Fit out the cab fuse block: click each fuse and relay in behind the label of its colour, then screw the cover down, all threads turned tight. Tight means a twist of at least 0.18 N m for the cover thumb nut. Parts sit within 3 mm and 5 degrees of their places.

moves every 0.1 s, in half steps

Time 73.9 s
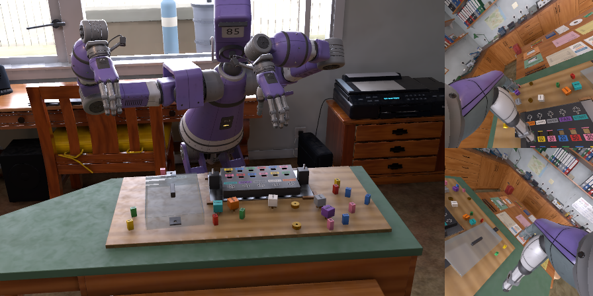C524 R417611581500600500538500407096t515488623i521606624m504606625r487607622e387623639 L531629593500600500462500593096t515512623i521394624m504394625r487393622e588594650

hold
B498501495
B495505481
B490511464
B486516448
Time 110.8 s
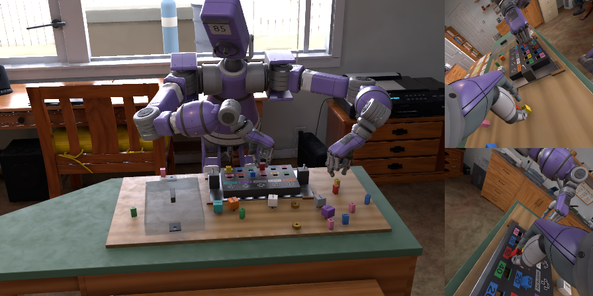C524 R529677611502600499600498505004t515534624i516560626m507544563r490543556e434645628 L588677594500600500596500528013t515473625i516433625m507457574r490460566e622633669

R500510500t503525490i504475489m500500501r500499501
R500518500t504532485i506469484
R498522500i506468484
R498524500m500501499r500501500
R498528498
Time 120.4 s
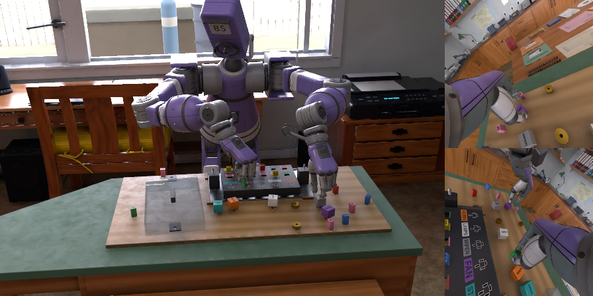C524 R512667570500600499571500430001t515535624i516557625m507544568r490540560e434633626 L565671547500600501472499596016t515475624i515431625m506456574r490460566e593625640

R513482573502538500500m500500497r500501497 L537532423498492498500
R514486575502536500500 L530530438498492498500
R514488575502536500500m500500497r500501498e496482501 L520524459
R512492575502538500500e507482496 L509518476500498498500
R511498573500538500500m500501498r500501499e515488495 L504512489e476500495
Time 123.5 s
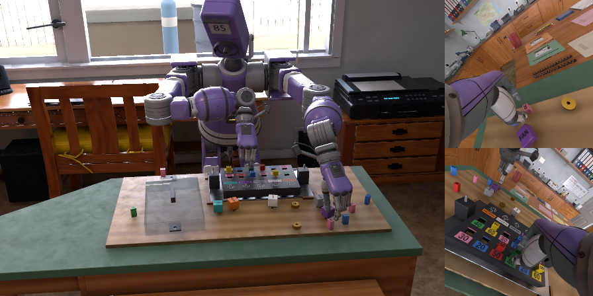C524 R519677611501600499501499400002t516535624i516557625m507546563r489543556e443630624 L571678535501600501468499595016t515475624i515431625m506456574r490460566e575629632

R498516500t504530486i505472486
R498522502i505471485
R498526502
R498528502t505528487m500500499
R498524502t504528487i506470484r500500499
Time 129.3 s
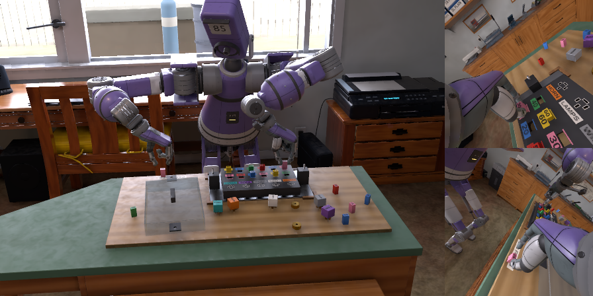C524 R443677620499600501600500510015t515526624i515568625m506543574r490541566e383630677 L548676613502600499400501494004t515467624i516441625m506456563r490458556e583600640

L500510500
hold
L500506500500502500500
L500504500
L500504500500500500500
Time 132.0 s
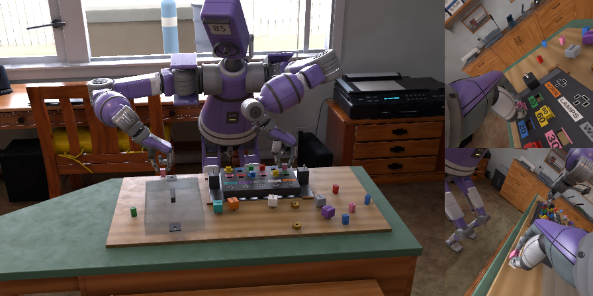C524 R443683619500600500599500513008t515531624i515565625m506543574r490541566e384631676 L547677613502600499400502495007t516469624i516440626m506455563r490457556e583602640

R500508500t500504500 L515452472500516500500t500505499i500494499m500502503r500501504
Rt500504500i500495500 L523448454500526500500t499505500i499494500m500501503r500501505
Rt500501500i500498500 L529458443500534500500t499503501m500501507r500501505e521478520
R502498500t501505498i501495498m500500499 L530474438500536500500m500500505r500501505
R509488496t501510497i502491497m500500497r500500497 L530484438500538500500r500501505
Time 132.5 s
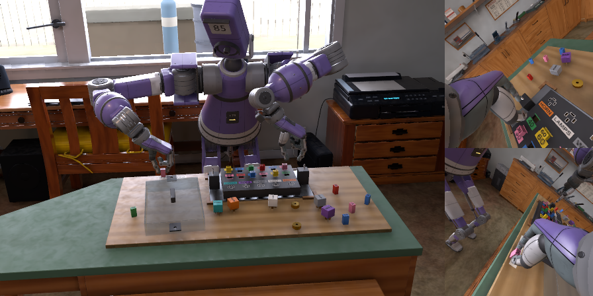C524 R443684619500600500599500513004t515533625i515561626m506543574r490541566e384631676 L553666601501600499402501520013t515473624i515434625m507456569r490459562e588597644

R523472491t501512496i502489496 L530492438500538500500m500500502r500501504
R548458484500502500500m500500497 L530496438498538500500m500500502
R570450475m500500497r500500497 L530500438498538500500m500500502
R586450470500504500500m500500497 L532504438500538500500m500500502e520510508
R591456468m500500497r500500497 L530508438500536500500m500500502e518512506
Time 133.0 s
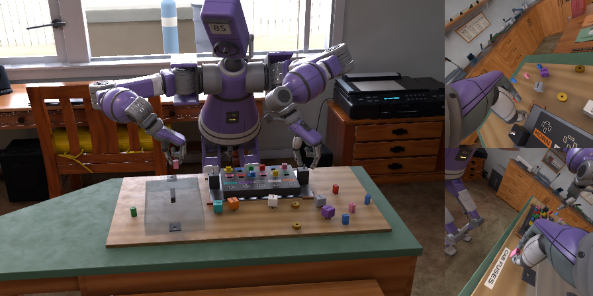C524 R458673614500600500599500511003t515535624i516561625m506543569r490541561e388631664 L562665584501600500415501553013t515473624i515434625m507457572r490460565e594599647

R595462468500502500500e545486425 L530508438498536502500e520516506
R597466465500504500500m500500497r500501497e552482426 L530510438498538502500e517516505
R597474465e558486428 L530512438498538500500
R601482466498504498500m500500497r500501498e567490429 L530514437500538500500
R597498465e568492436 L530516438500536500500
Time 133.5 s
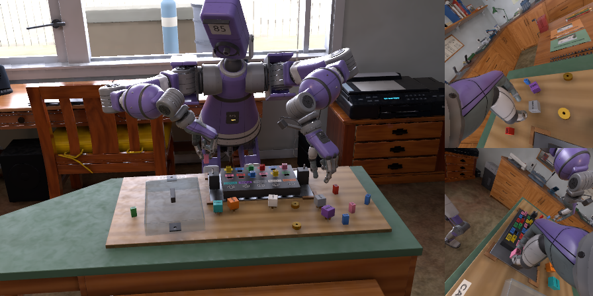C524 R482665606499600501600501509003t515535624i516561625m506544565r490542558e404627644 L569667568500600500436500577013t515473624i515434625m507457574r490460566e598604647

R589514469500502498500m500501498r500501498 L530516438498536500500
R569532477500502498500 L530518438498538500500
R544546485 L530522438500538502500
R521540492 L526522439500536502500
R506526499 L524522442498534500500
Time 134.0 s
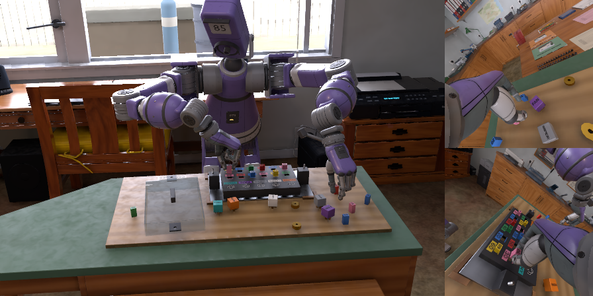C524 R501673599500600500600500507003t515535624i516561625m506545563r490543555e416630635 L578672550500600501469499595013t515473624i515434625m507457574r490459566e597613644

R500514500 L522522448498530500500
R500506500 L518522459498524500500
R500502500 L511518473498516500500
L505514487500510500500
L503508493
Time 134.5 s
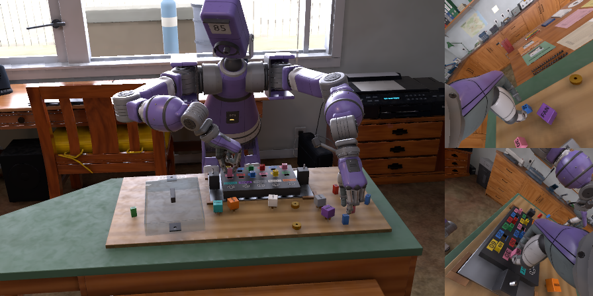C524 R501675599500600500600500507003t515535624i516561625m506545563r490543555e416631635 L583677541500600500488500599013t515473624i515434625m507457574r490459566e591622639

L501504496
L500502498
hold
hold
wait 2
R499502496500506500500
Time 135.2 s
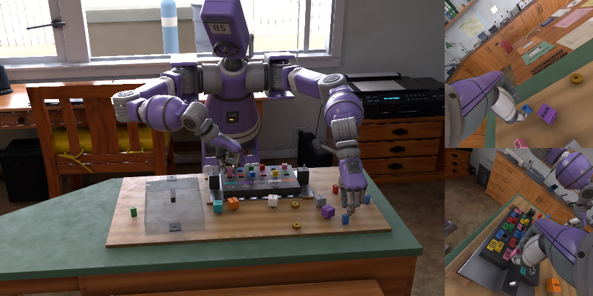C524 R501674599500600500600500507003t515535624i516561625m506545563r490543555e416631635 L583678540500600500489500599013t515473624i515434625m507457574r490459566e590622638

R499504494500510498500
R499506496
R500508500t502511497
R500510500
R500510500
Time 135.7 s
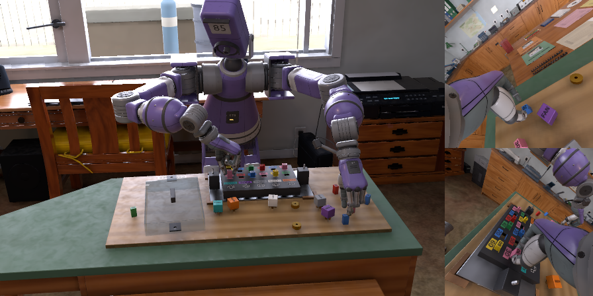C524 R501676598501600500600499503003t515535624i516561625m506545563r490543555e415632635 L583678540500600500489500599013t515473624i515434625m507457574r490459566e590622638

hold
hold
hold
R500510500t503519493i503482493m500500501r500500501
R498518498t504529487i505472487
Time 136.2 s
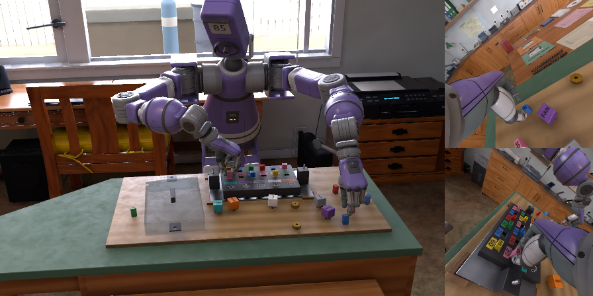C524 R501677598501600500600499503003t516535624i516560625m507545563r490543556e415632635 L583678540500600500489500599013t515473624i515434625m507457574r490459566e590622638

R498524498t504530486i505471486
R498526500m500500499
R498528500i505470486
R498530500
R498526500
R498524500
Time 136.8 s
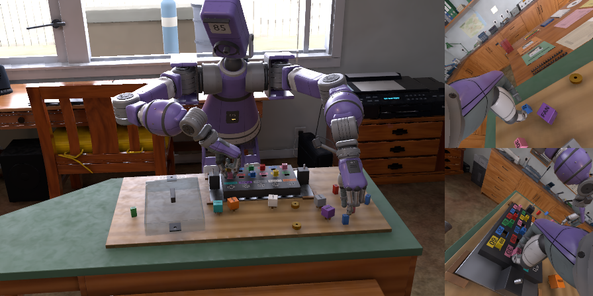C524 R501679598502600499600498503001t515536623i516560625m507544563r490543556e415634636 L583678541500600500489500599013t515473624i515434625m507457574r490459566e590622638

R496516501e498496500
R498506500
R498504500
hold
hold
hold
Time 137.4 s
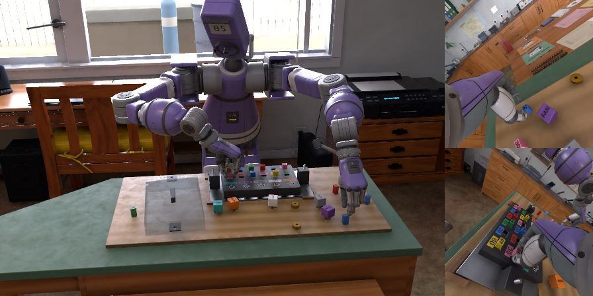C524 R501679598502600500600498503002t515536623i516561625m507544563r490543556e415633635 L583678540500600500489500599013t515473624i515434625m507457574r490459566e590623638

R498502500t503522491i504476490 L498508498500502500500
R498500500t501508498i501492498 L498518498t500497500i500503500
Rt501500500i501500500 L498524498498502502500t500495500i500505500
R498498500 L498524500t500495500i500505500
R498486498t500499500i501500500 L500518500500500500500t500496500i500505500
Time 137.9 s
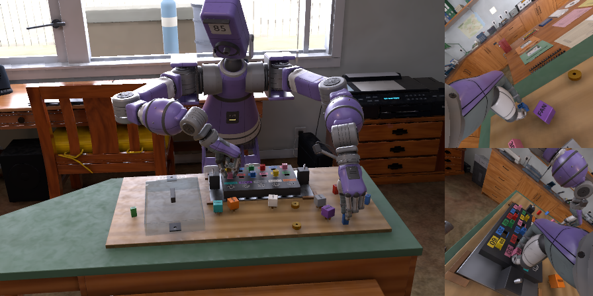C524 R501678598501600500600499503004t515535624i516563626m507544563r489543556e415632635 L582683540499600500490500600006t515468624i515438626m507457574r490459566e591625638

R493466497500502500500t500499500i500500499 L500512500t500496500i501505500
R481442488500510500500t500494500i500503499m500500501 L500506500t500496500i501505500
R465430479500518500500t500493500i499504499m500499505r500498504 Lt500496500i501505500
R447438470500528500500i499502500m500498507r500498506 Lt500498499i500503499
R432456461500534500500m500499507r501498507e465472528 L498498500t501494498i501507497m500500499r500500499
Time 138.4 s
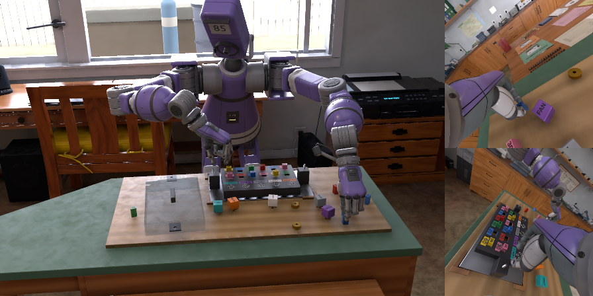C524 R491663593501600499599499486012t515528624i515567625m507543568r490541561e410627638 L582684540500600500490500600002t515466625i516442626m507457574r490459565e590626638

R430474460500534500500m500500503r500499505 L498484500t501490496i502511495m500500497r500500497
R428484458500534502500m500500502r500500504 L495464505t501488496
R428496460500536502500m500500502 L481440518m500500497r500500497e519454514
R430502460500536500500 L468424531i501510497m500500497r500500497e525440521
R430506460500534500500m500500502 L453428547m500500497e531440532
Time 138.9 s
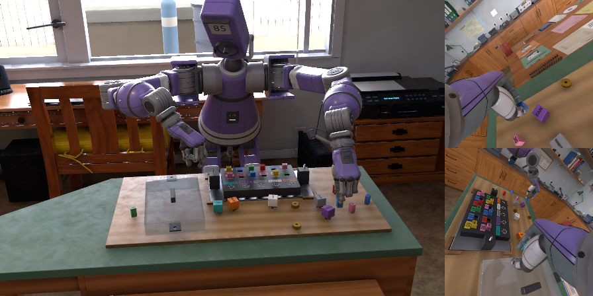C524 R474661583501600500591499458012t515528624i515566625m507543572r490540566e402624646 L578672544500600500490500599000t515465624i516443625m507456570r490459561e594617641

R428510458500536502500m500501502 L441440559500502500500m500500497r500500497e531444532
R428514458500536502500 L432456567
R428518458498536500500 L427464571i502511496m500500497r500499497
R428522460498534500500 L425478573
R428522458500536502500 L424482573502502502500m500500497r500499498e506470517
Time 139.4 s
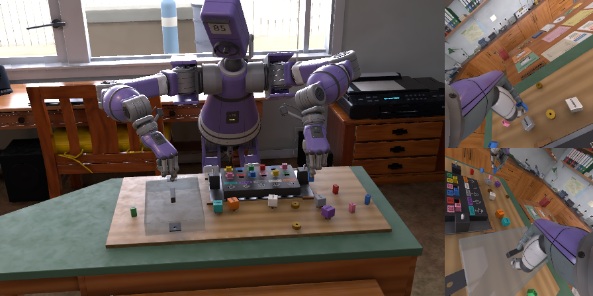C524 R454665571501600500572499430012t515528624i515566625m507543574r490540566e398626650 L560660562500600499491501600000t515465624i516443625m507456565r490459557e601605649

R428524458500536502500e495500507 L422490576e499470513
R431526462500534500500e497500505 L424496573502502500500m500499498r500499499e493474508
R431528462498534500500 L422500574e488476502
R435530463498532502500 L424504573e483482495
R446528468500528502500 L425508571e476482491
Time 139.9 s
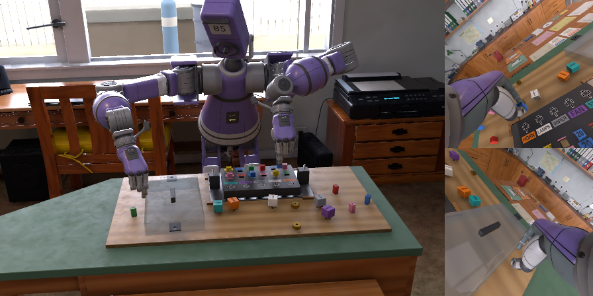C524 R433673560500600500543500410012t515528624i515566625m507543574r490540566e397627651 L537659584500600499492501600001t515465624i516443625m507455563r490457556e599598651

R458526474500522500500 L424514573e468482486
R472522483500514500500 L425518573502502500500e464484483
R486514491498508500500 L425522571e457488479
R495508497 L429530568e451494473
R498504498 L432536565e445498471
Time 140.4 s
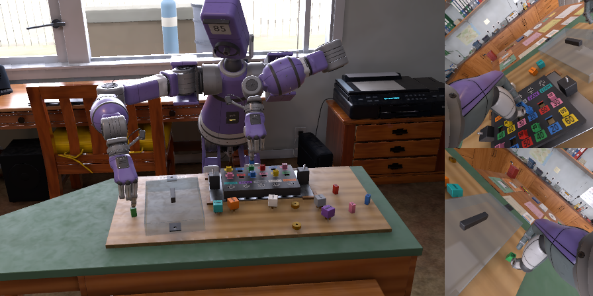C524 R428677556500600500534500406012t515528624i515566625m507543574r490540566e398628650 L517665604500600499493501600001t515465624i516443625m507455563r490457556e588595646

L447538550500502502500e454504475
L461542537
L478534521
L491522508
L498512502
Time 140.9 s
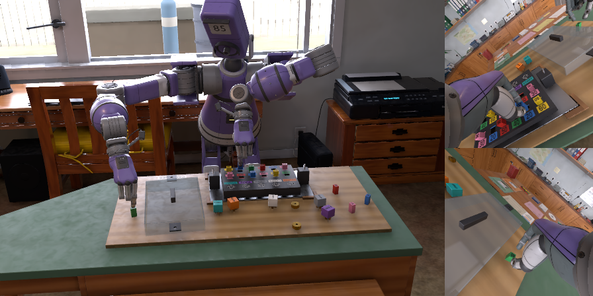C524 R428677556500600500534500406012t515528624i515566625m507543574r490540566e398628650 L510673611499600500494500600001t515465624i516443625m507455563r490457556e579597640

L500506500
L500502500
hold
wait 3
L500502498498494498500
L500502498495490497500
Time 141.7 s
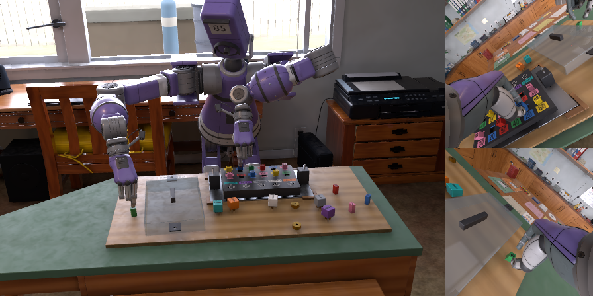C524 R428677556500600500534500406012t515528624i515566625m507543574r490540566e398628650 L510674611499600500493500600001t515465624i516443625m507455563r490457556e578598640

L498506498496494499500
L500510498498498500500t502489497
L500512500
L500510500
hold
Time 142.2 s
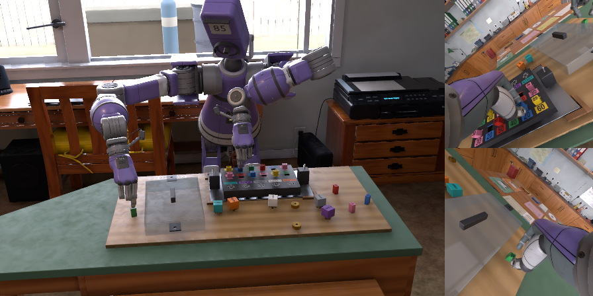C524 R428677556500600500534500406012t515528624i515566625m507543574r490540566e398628650 L510676610500600497489503599001t515465624i516443625m507455563r490457556e576599639

hold
hold
L500510502t503481493i503518493m500500501r500500501
L502518502t504471487i505527486
L502522502t505470486i506529485
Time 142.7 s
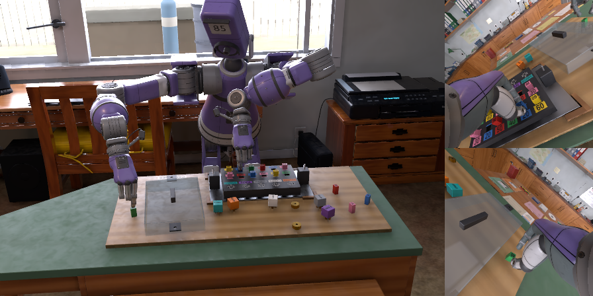C524 R428677556500600500534500406012t515528624i515566625m507543574r490540566e398628650 L510678610500600497489503599000t516464624i516443625m507455564r490457557e576600638

L502524502i506530484m500500499r500500499e493508495
L502526502
L502524502
L502524502t503471486
L502522502
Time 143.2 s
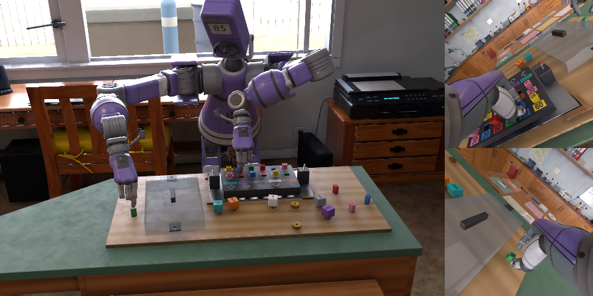C524 R428677557500600500534500406012t515528624i515566625m507543574r490540566e398628650 L510679610500600496489504599000t515464623i516444625m507455563r490457556e576600638

L502512500
L502502500
L500502500
hold
hold
R502510498502498500500 L500500500t502484495i503516494
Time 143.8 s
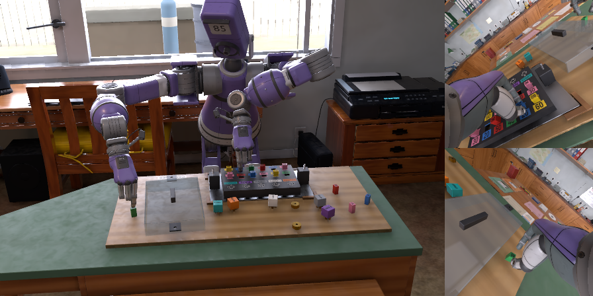C524 R428677556500600500534500406012t515528624i515566625m507543574r490540566e398628650 L510679610500600497489503599000t515464623i516444625m507455563r490457556e576600638

R501522496502494500500t500501500i500499500 Lt500501500i500501500
R502528498t500503500i500496500 L502500500i500499500
R500526500 L502496500t500499500i500501500
R500520500t500503500i500496500 L504482499t500499499i500500499
R500514500t500503500i500496500 L509466496500504500500t500500499i500500499
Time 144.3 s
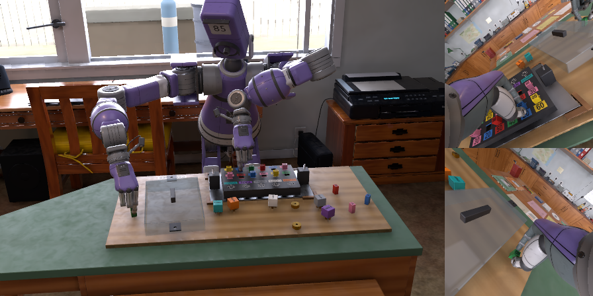C524 R428683556500600501537501407007t515531624i515562625m507543574r490540566e399631649 L510677610500600497489503599003t515466624i516442626m507455563r490457556e577599639

Ri500496500 L530450489500516500500t500506499i499493499m500500502r500501502e554472534
Rt500503500i501496500 L552446483502528500500t500507500i499492500m500501505r500501505e584480548
Ri501496500 L565458478502534500500t500506501m500501504r500501505e603514550
R502498500t500503500i501496500 L570474475500536500500m499501507r500501506e605536551
R502484500t500501500i500497499 L570488475500536500500m499500504r500501505e591534554
